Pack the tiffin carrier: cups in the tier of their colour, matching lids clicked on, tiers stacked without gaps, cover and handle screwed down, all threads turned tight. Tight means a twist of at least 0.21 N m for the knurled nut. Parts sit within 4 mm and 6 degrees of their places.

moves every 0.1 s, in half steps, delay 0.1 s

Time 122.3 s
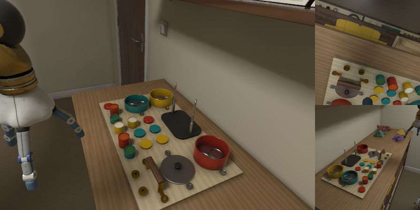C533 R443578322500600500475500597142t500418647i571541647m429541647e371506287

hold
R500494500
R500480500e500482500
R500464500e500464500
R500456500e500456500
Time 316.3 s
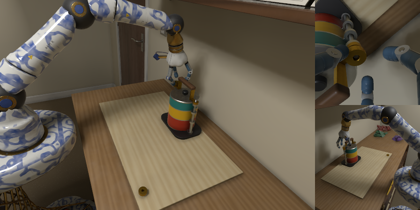C533 R529593453520596521568471568050t500463647i527516647m473515646e441524414

R471502483t500511498
R461498463t500510498e457454487
R475498478t500503499
Rt500499500
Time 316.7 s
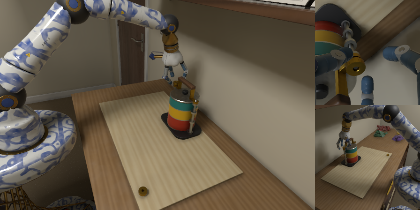C533 R524593452520596521568471567045t500471646i527516647m473515646e436519413

Rt500497500
Rt500498501
R494494510t500500501i499499499m501500500
R485490529t500503499i494497498m505497499
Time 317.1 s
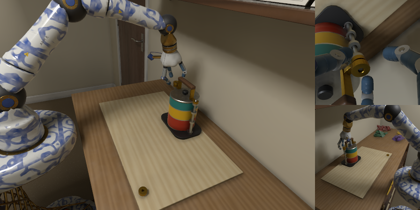C533 R524593452520596521568471568046t500470646i527516647m473515646e435519413

R469486523501502502500t500502500i498498500m502499500
R454486492501508502500t500502500i499499500
R450486454499512504500t500505499i496497499m504497499
R454492423500514506500t500501500i499500500m501500500
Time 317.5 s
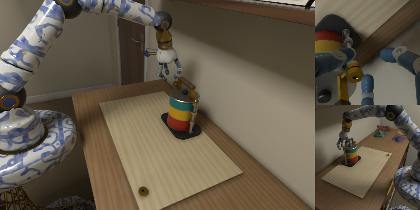C533 R518591454520596521570471566040t500472646i524514646m476514646e430515413

R460498407500516506500t500503499i495497499m505497499
R464498400498516507500t500498501i501501501m499501501
R466496399498516507500
R471498400498516507500
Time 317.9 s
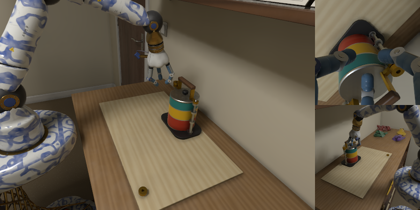C533 R508590435519596519578474557033t500474646i521512646m479512646e422506404

R474500399498518507500
R476498399498518507500
R478498396498518507500e484486473
R482500395498518507500e489490476
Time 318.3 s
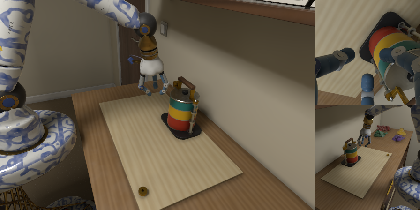C533 R502590413517597516586478547038t500473647i523513647m477514647e417500394

R485500398496520507500
R488500395496520507500
R490500395498520507500
R492500396497520505500
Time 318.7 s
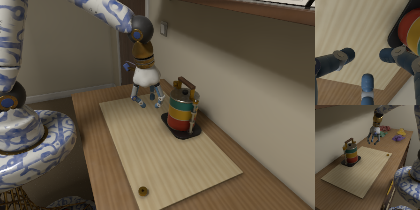C533 R499590391514598513592482534038t500473647i523513647m477514647e415498388

R493504398497520505500
R492512396497520505500
R493522400497520505500
R494534404497518505500
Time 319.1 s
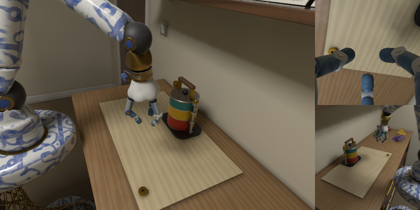C533 R497591368512599510597486520038t500473647i523513647m477514647e418499384

R495550412497518505500
R493566423497516503500
R495578437497512503500
R495590452497508503500e561534496
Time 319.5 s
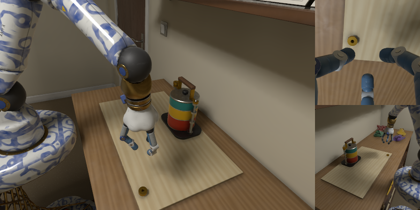C533 R496602349510599507599490507038t500473647i523513647m477514647e428503382

R497596468498506501500e559538496
R499600482498504499500
R498590492
R499568498
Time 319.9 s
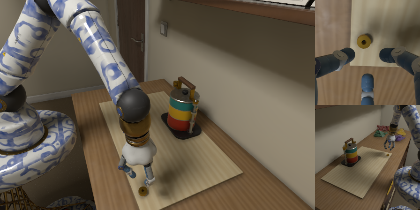C533 R495623340509599505600491502038t500473647i523513647m477514647e442511380

R499540502
R499516502
hold
hold
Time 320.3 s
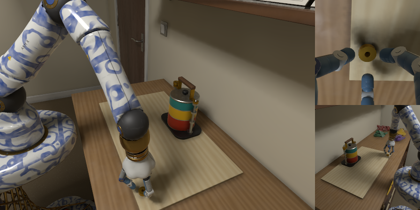C533 R495633340509599505600491502038t500473647i523513647m477514647e447515378

hold
hold
R502514501500502500500
R505530503
R504532501
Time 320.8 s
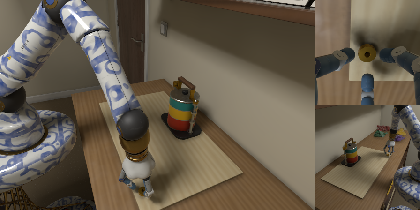C533 R495634340509599505600491501038t500473647i523513647m477514647e447516378

R500526500
R500514500
hold
hold
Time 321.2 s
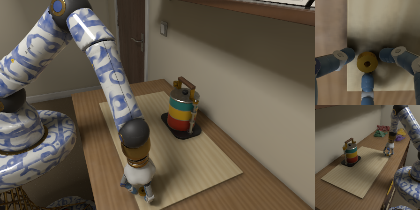C533 R496640340509599505600491501038t500473647i523513647m477514647e450519377

Rt500503500i498499500m503498500
Rt500505500i496497500m504497500
Rt500506500m505497500
Rt500505500i496497500m505497500
Rt500505500i496498500m505497500
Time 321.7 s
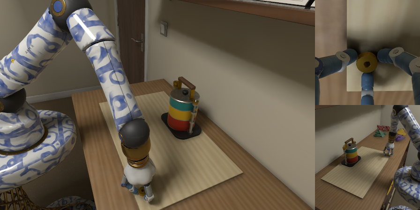C533 R496640341509599505600491501030t500477647i520511647m480511647e450519377

Rt500505500i495498500m505497500
Rt500501500i495498500m501500500
Rt500504498i496498498m505497497
Rt500506497i493496496m508495496
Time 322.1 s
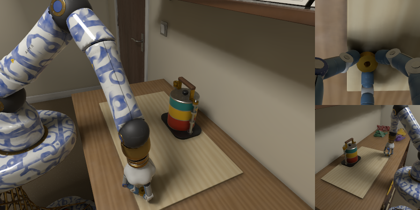C533 R496640340509599505600491501024t500480648i517510647m483510648e450519377

Rt500505498i496497497m506496497
R500496500
R500476500
R500452500
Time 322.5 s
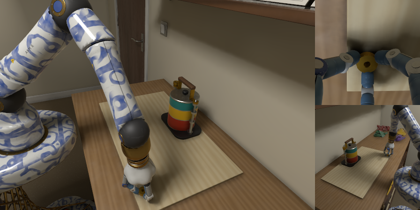C533 R496639340509599505600491501023t500480647i517510646m484510647e450519377

R501424502
R503404503
R507396509t500505498i495497498m506496497e454464521
R514396515t500506497i494496497e458470522
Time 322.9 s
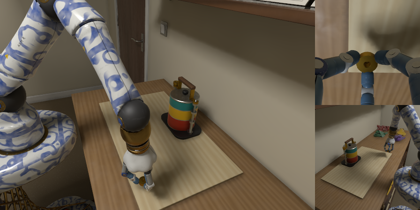C533 R496624341510599505600490501023t500480647i517510646m484510647e442511379

R524402527m507495496
R533410537501502502500m507495497
R545422550
R554438562500502500500
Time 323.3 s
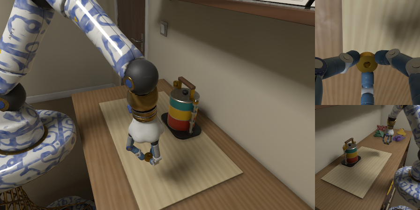C533 R501603346509599505600491501022t500480647i517509646m484509646e433506384

R563454570
R566468575502502499500
R569482578502502499500
R570492580502502499500e540538533
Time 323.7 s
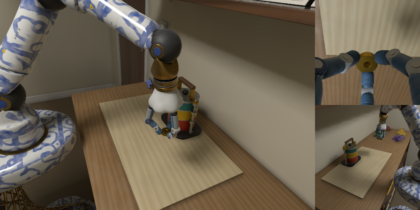C533 R514592361509599505600491499022t500480646i517509646m484509647e436508389

R570498580502502499500
R570500580
R569500578501502498500
R569500578501504498500
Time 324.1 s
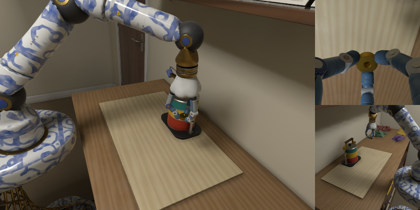C533 R529591379508600505600492498022t500480646i517509646m484509647e445518395

R569500578
R567500579501502498500
R548502584501502498500
R525500584
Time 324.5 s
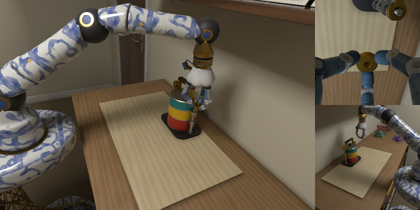C533 R543590396509600504600492495022t500480646i517509646m484509647e457532397

R501498572
R487500551
R488498526
hold
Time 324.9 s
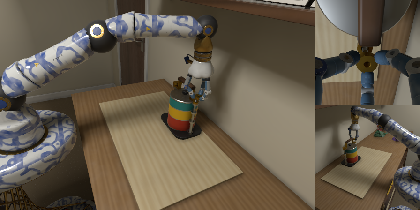C533 R545591412509599504599491495022t500480646i517509646m484509647e459537401

hold
hold
hold
R499504498
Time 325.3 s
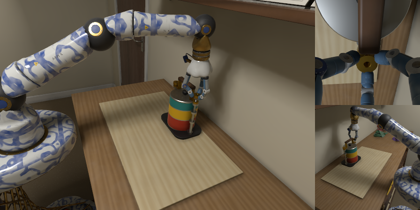C533 R544590413510599505599491495022t500480646i517509646m484509647e458537402

R499508498
R499510498
R499510498
R500510500
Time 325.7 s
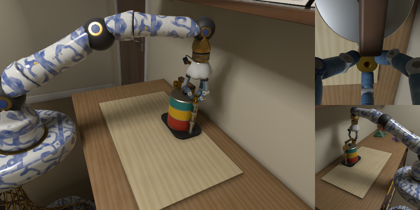C533 R544592412510599505599491495022t500480646i517509646m484509647e458537402

R500508500
R500506500
hold
R500500500i495496498m506495497
hold
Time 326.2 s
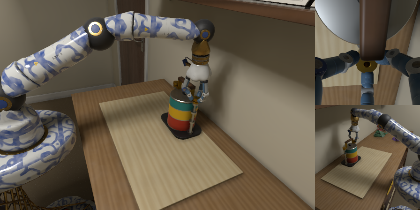C533 R544594413510599505599491495023t500480646i517509646m484509647e458537403

Rt500505498i496497498m504496497
Rt500502499i498499499m502499499
Rt500499500i500501500m499500500
Rt500499500i501501500m499501500
Rt500498500i502501500m498501500
Rt500497500i502501500m498501500
Rt500494500i505503500m494503500
Rt500491500i508505500m491505500
Rt500493500
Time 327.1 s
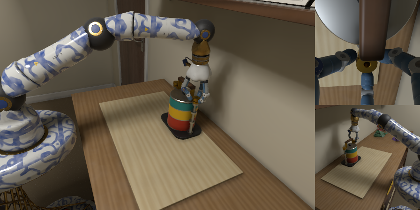C533 R544594413510599505599491495033t500474647i521512647m479512647e458537403

hold
Rt500499500
hold
R501500498499500498500
R509496487499494488500
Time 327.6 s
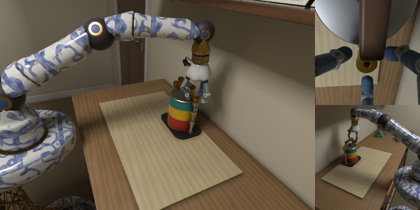C533 R544594413510599505599491495046t500469647i527515647m473515647e458537403

R515490477499486475500e463456516
R515488473498482469500
R518488476496484470500
R526494495497490480500
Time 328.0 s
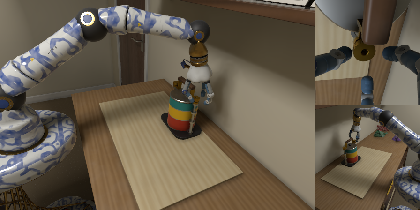C533 R548593408524597506597476504046t500469647i527515647m473515647e451529405

R527498515
R504500524
R476500525
R471498539
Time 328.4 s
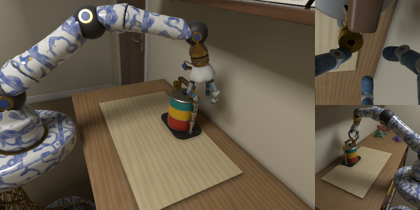C533 R552592409532595505594468508046t500469647i527515647m473515647e451529406

R479498545
R481502499
R482504441t500506499
R517498456
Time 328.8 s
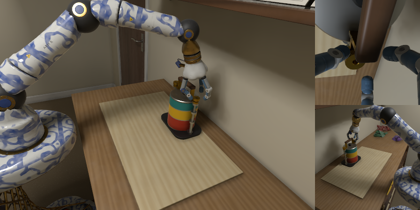C533 R546592413532595505594468509048t500467647i527515647m473515647e445524408

R552498509t500501500
R529504531
R485502527t500499500
R469498538
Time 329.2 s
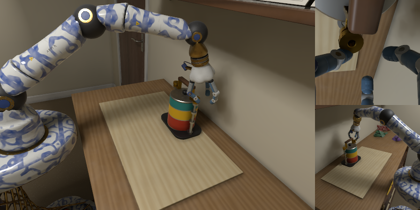C533 R552592409532595505594468508045t500470647i527515647m473515647e450528405

R479498543
R482500497
R483502438t500505499e484474486
R515498456
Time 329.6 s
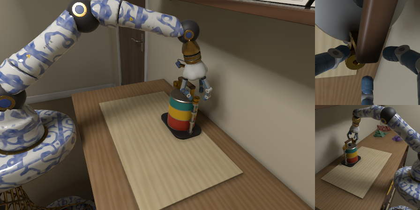C533 R546592413532595505594468509048t500467647i527515647m473515647e445524408

R551498511t500501500
R529504531
R485502527
R470498541
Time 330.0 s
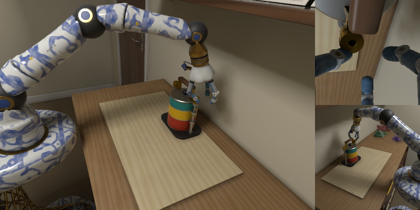C533 R552592409531595505594468508046t500470647i527515647m473515647e450528406

R479500545t500499500
R482502497
R483502438t500505499
R517496456
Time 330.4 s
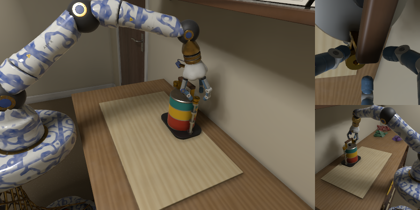C533 R546592413532595505594468509047t500467647i527515647m473515647e445524408

R551498511t500501500
R528504534
R485502527
R471498539t500499500
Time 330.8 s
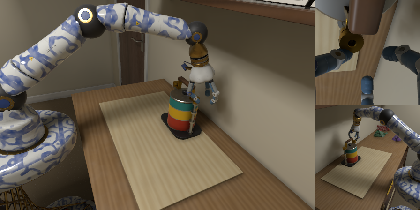C533 R552592409531595505594468508046t500470647i527515647m473515647e450528405

R479498543
R481500497e479482506
R482502441t500505499
R517498458
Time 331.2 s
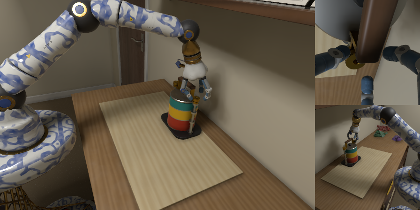C533 R546592413532595505594468509047t500467647i527515647m473515647e445524408

R552500507t500501500
R529506531
R483502528
R469496540
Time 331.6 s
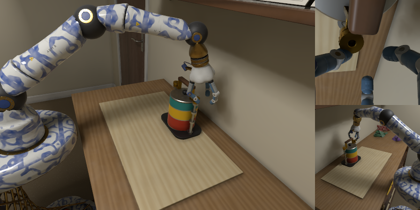C533 R552592409531595505594468508046t500470646i527515647m473515647e450529406

R480498549t500498500
R483502513
R477502461t500505499
R480498458
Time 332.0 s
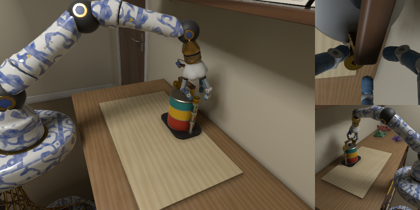C533 R547592414532595505594468509048t500467647i527515647m473515647e446525408

hold
hold
R500500500
hold
